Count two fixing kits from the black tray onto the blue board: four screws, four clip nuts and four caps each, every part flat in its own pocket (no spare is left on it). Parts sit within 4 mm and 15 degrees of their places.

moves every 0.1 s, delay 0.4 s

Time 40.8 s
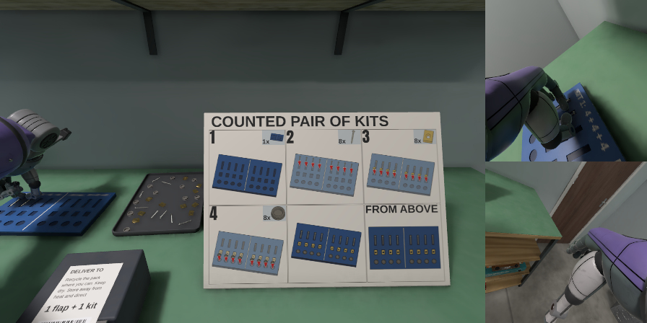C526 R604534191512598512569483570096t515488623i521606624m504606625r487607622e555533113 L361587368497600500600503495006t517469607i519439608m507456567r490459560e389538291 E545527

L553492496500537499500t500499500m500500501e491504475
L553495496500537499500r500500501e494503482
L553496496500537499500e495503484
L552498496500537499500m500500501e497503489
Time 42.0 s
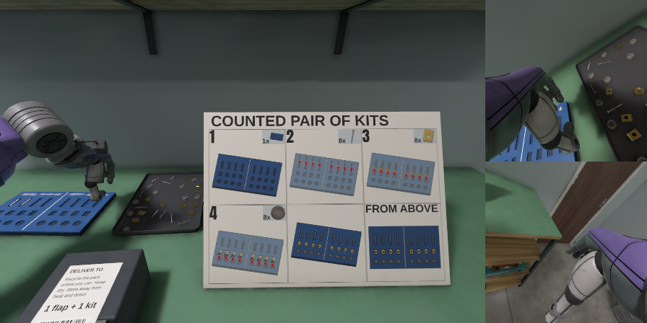C526 R604534191512598512569483570096t515488623i521606624m504606625r487607622e555533113 L422579363499600503501503400023t517480607i516426607m507456574r490460566e382540274 E545527

L523513499500516499500
L511509500500508499500
L504504500
hold
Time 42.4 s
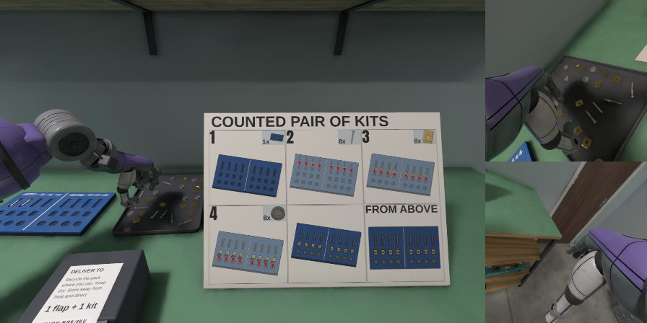C526 R604534191512598512569483570096t515488623i521606624m504606625r487607622e555533113 L442583362501600503454503411023t517480607i516426607m507456574r490460566e384541280 E545527

hold
L508511497
L515521493500499500500
L512521494
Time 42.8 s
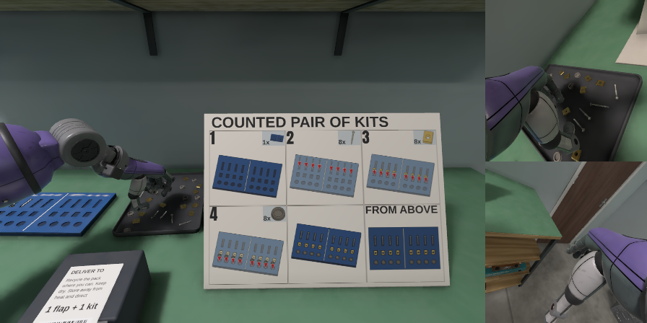C526 R604534191512598512569483570096t515488623i521606624m504606625r487607622e555533113 L445586361502600503448503415023t517480607i516426607m507456574r490460566e385541282 E545527

L504515498e501502502
L501508500e500504500
L500502500
hold
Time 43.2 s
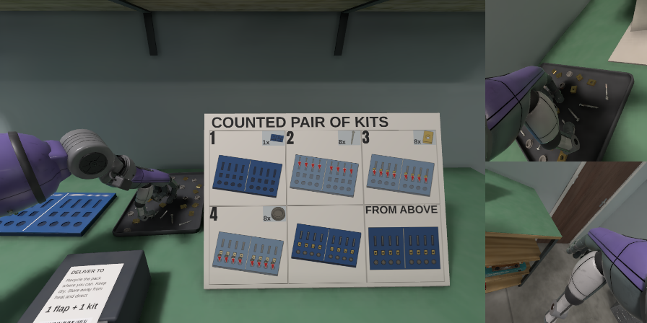C526 R604534191512598512569483570096t515488623i521606624m504606625r487607622e554533113 L449592360502600503449503414023t517480607i516426607m507456574r490460566e385541283 E545527

hold
Lt500497500i500503500
Lt501495500i501505500
hold
Li501505500
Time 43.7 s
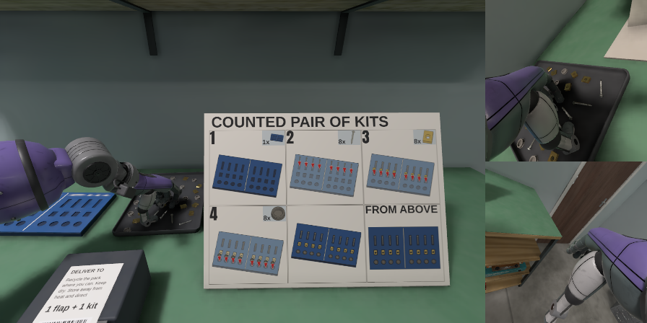C526 R604534191512598512569483570096t515488623i521606624m504606625r487607622e555533113 L450594359502600503449503414023t516480606i516426607m507456574r490460566e385542283 E545527

Li500505500
Lt500498500i500505500
Lt500497500i500505500
Lt500496500i500505500
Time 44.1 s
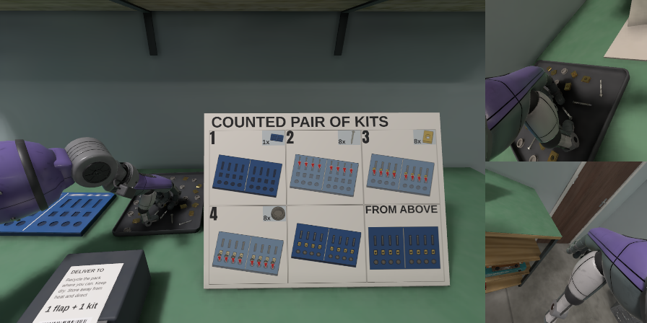C526 R604534191512598512569483570096t515488623i521606624m504606625r487607622e555533113 L450594359502600503449503414016t517476606i518433608m507456574r490460566e385542283 E545527

Lt501496500i501505500
Lt501496500i501505500
Lt501496500i501505500
Lt500496500i500505500
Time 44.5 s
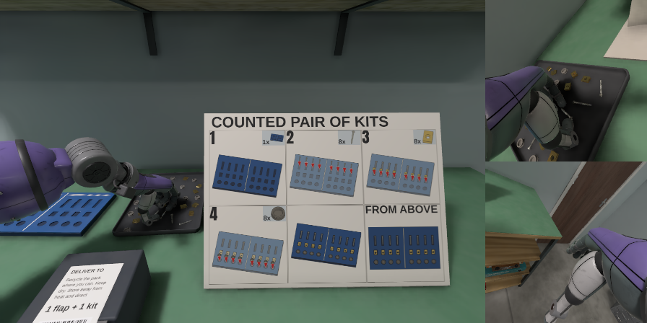C526 R604534191512598512569483570096t515488623i521606624m504606625r487607622e555533113 L450594359502600503449503414011t517474606i518438608m507456574r490460566e385542283 E545527

Lt500496500i500505500
Lt500496500i501505500
Lt500496500
Lt500496500i500502500
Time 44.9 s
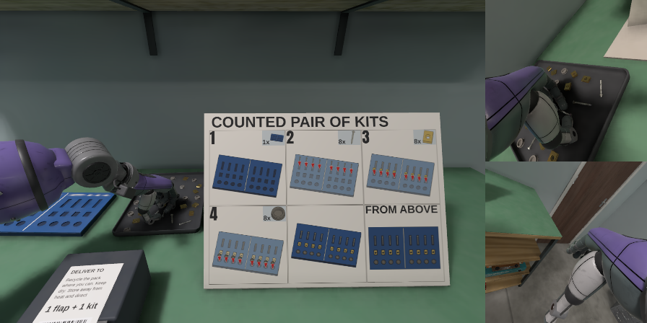C526 R604534191512598512569483570096t515488623i521606624m504606625r487607622e555533113 L450594359502600503449503414004t518469606i519444608m507456574r490460566e385542283 E545527

Lt500496500
Lt500496500
Lt500496500
Lt500499499i500502499m500500499
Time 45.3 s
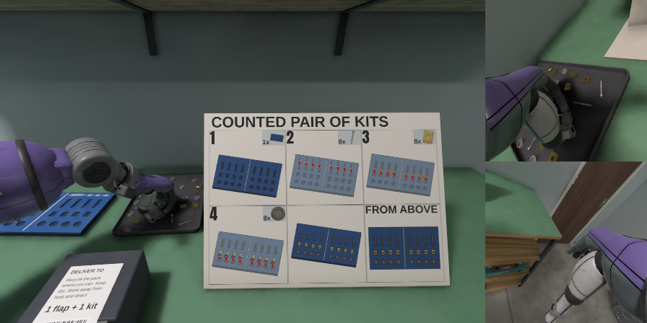C526 R604534191512598512569483570096t515488623i521606624m504606625r487607622e555533113 L450594359502600503449503414000t518464606i520449608m507456574r490460566e385542283 E545527

Lt500498498i501505497m500500497r500500497
hold
L500500500t501497498m500500497r500500497
L500496500m500500497r500500497
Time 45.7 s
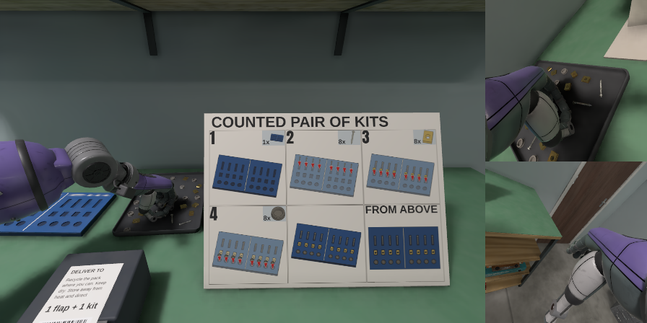C526 R604534191512598512569483570096t515488623i521606624m504606625r487607622e555533113 L450594359502600503449503414000t517462607i519448608m507456574r490460566e385542283 E545527

L500490500m500500497r500500497
L500485500m500500497r500500497
L500484500
L500490500m500500497r500499498
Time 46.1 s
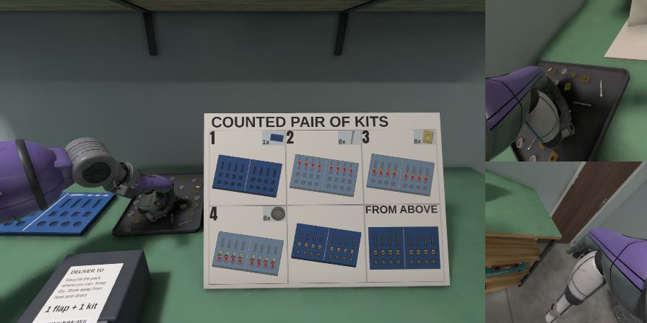C526 R604534191512598512569483570096t515488623i521606624m504606625r487607622e555533113 L450593359502600503449503414000t518462606i519450608m507456570r490460562e385542283 E545527

hold
hold
Lt500497499m500500498r500499499
L499499501
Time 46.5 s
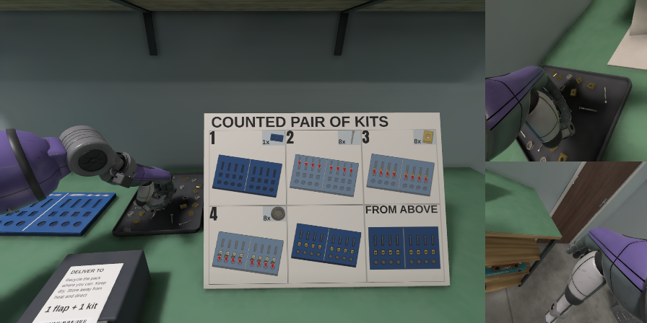C526 R604534191512598512569483570096t515488623i521606624m504606625r487607622e555533113 L449588359502600503449503414000t518462606i519450608m507456566r490459559e385541282 E545527

L492492501500495500500
L483486502500487500500
L469485503500477500500e494502485
L456487504500469500500e495503484
L450490504500464500500e495500484
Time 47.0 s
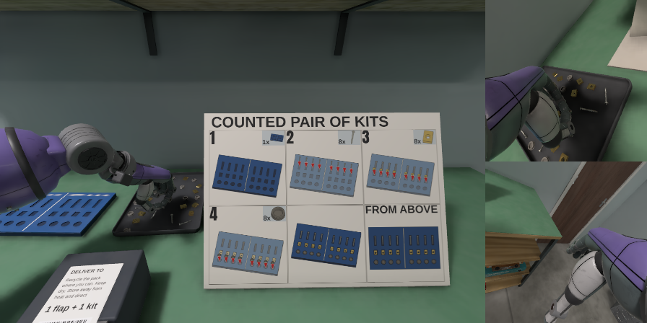C526 R604534191512598512569483570096t515488623i521606624m504606625r487607622e555533113 L448586360502600503451503413000t518462606i519450608m507456564r490458558e385541282 E545527

L450493504500463501500e497498490
L451495505500464501500e499498496
L449497506500464501500e499497498
L448499505500463500500e501497503
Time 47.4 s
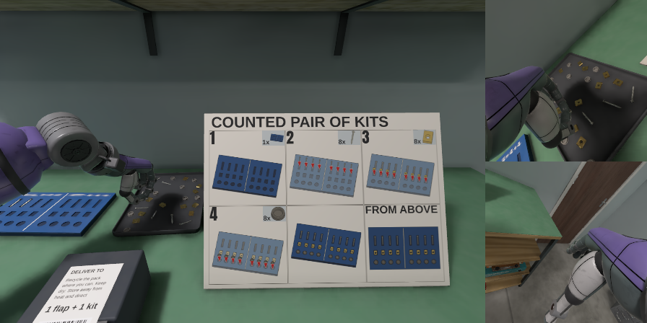C526 R604534191512598512569483570096t515488623i521606624m504606625r487607622e555533113 L434581361501600503485503401000t518462606i519450608m507456564r490458558e383541275 E545527

L450499505500463501500e502496507
L451501505500464501500e503497510
L451502505500464501500e504498513
L451503505499464501500e505498516
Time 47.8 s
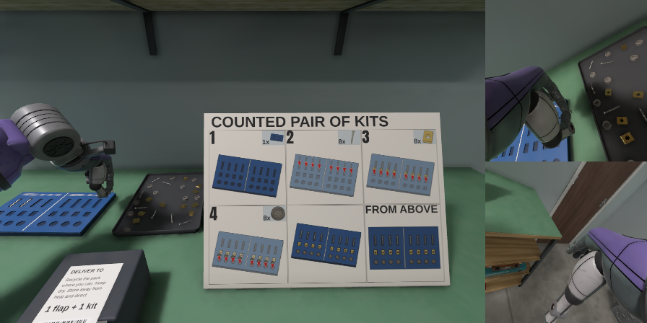C526 R604534191512598512569483570096t515488623i521606624m504606625r487607622e555533113 L412579363499600503538503407000t518462606i519450608m507456564r490458558e382540274 E545527

L449505505499463501500e507497520
L449508505500463501500e509499523
L452511505500465501500
L464513504500474501500
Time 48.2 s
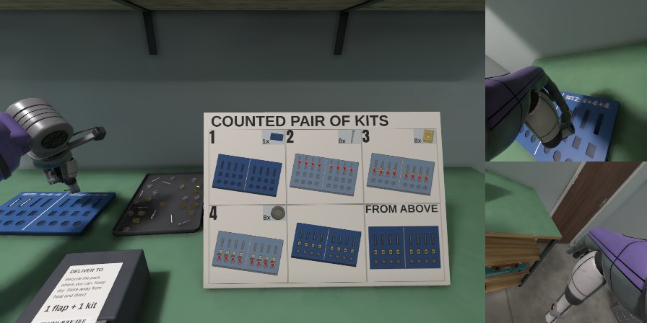C526 R604534191512598512569483570096t515488623i521606624m504606625r487607622e555533113 L391579365498600503580503440000t518462606i519450608m507456564r490458558e384539279 E545527

L478513502500484501500
L490509501500492501500
L497504501
hold
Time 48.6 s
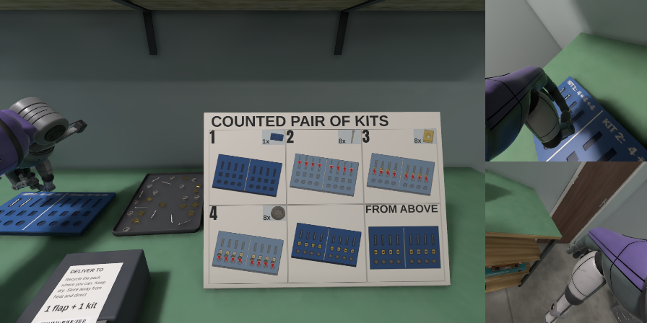C526 R604534191512598512569482570096t515488623i521606624m504606625r487607622e555533113 L369583367497600501600503491000t518462606i519450608m507456564r490458558e388539289 E545527

hold
L500507503
L499513505
L500512504
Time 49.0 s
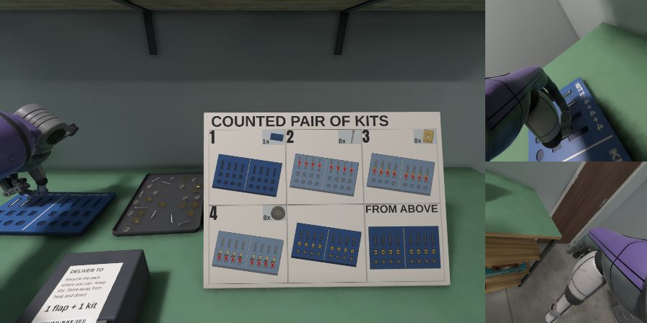C526 R604534191512598512569483570096t515488623i521606624m504606625r487607622e555533113 L366586367497600500600503498000t518462606i519450608m507456564r490458558e389539291 E545527

L500508501
L500504500
hold
L500500500
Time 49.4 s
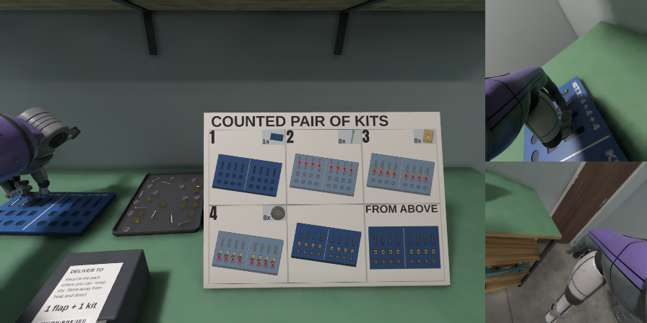C526 R604534191512598512569483570096t515488623i521606624m504606625r487607622e555533113 L366589368497600500600503498000t518462606i519450608m507456564r490458558e390539292 E545527

hold
hold
hold
Lt500499500i501502499
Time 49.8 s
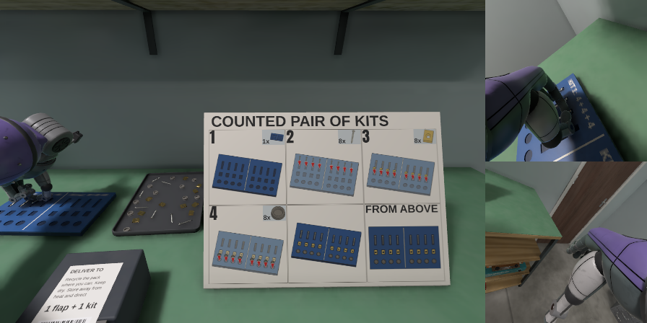C526 R604534191512598512569483570096t515488623i521606624m504606625r487607622e555533113 L366591369497600500600503498000t518462606i519450608m507456564r490458558e390539292 E545527

L500500500499500500500t500499500i500501500
Lt500501500i500499500
L500499500t500502500i499498500
L500495500t500503500i499497500
L501490500500501500500t500506501i499491500m500500502r500501502
L506487500500506500500t500504500m500502504r500501505
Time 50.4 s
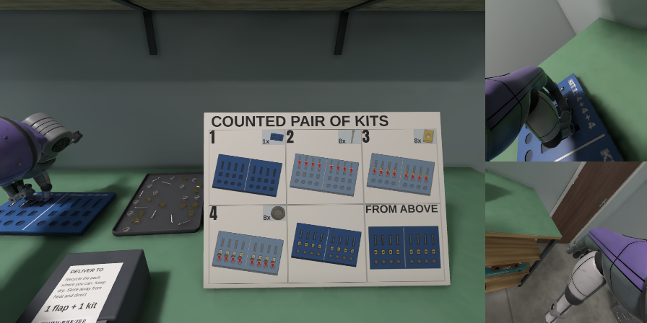C526 R604534191512598512569483570096t515488623i521606624m504606625r487607622e555533113 L366591369497600500600503498000t518462606i519449608m507456564r490458558e390539292 E545527

L512486499500514500500t499501500m499501507r500501506
L520487498500524500500m499500506r500501505
L527488498500533500500t500499500m500499505r500501503e488502474
L531491498500536499500m500500502r500500502e489503473
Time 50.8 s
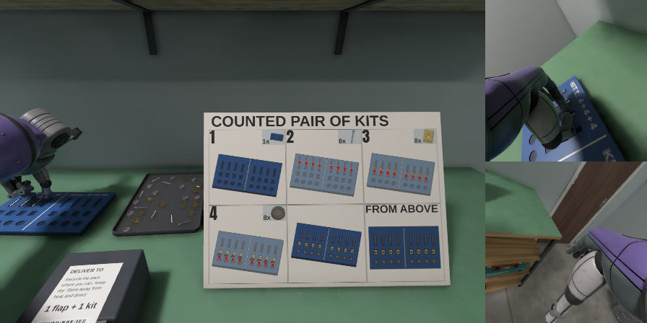C526 R604534191512598512569483570096t515488623i521606624m504606625r487607622e555533113 L367587368497600500600503494003t518468607i518441608m507457566r490459560e389538291 E545527

L531493499500537499500m500500502e490503473
L532495498500538499500e492503476
L532496498500538499500e494505479
L532497498500538499500
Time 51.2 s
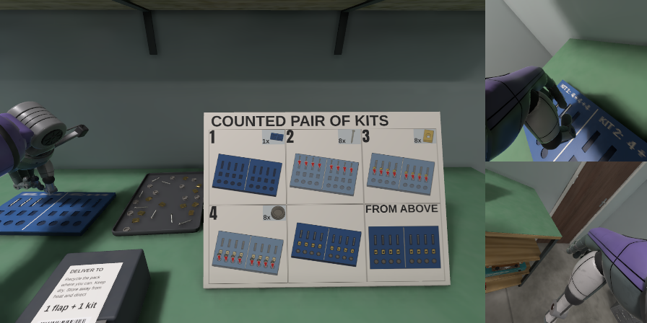C526 R604534191512598512569483570096t515488623i521606624m504606625r487607622e555533113 L379582368497600501585504447003t518467606i518440608m506457573r490460565e385539281 E545527

L532497498500538499500
L531498498500538499500e498505490
L530498498500537499500e499507494
L531499499500538498500e500506499
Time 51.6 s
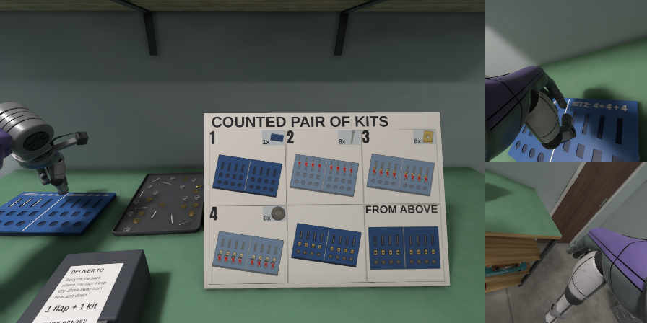C526 R604534191512598512569483570096t515488623i521606624m504606625r487607622e555533113 L393580367498600503543503410003t518467606i518439608m506457574r490460566e382540272 E545527

L532499499500538498500e501505504
L532500499500538499500e503509510
L531501499500537499500e505509516
L531501499500537499500e506507520
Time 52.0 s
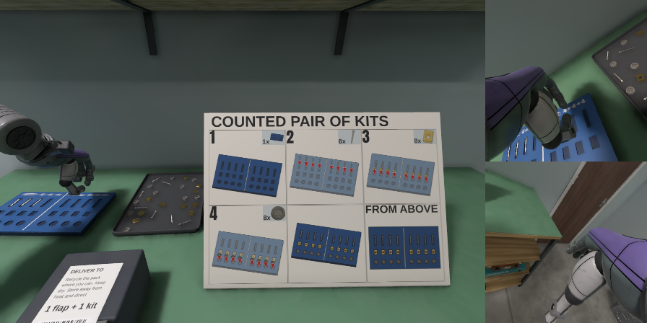C526 R604534191512598512569483570096t515488623i521606624m504606625r487607622e555533113 L405579366499600503495503400003t518467606i518439608m506457574r490460566e381542270 E545527

L531501499500537499500e508505525
L531502499500537500500e510502529
L531503498499537500500e512501530
L532503498500538500500
